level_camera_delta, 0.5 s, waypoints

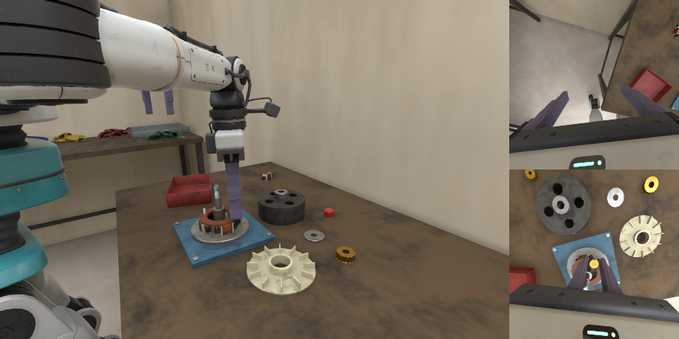R -50 230 487, 0 100 0, 8 0 -100, 28. L -351 53 969, 0 100 0, 78 0 -63, 128. Base. Camera 292, -1 29 96, 100 5 0

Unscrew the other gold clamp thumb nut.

R499500496500623500500 L500500500 B500500500
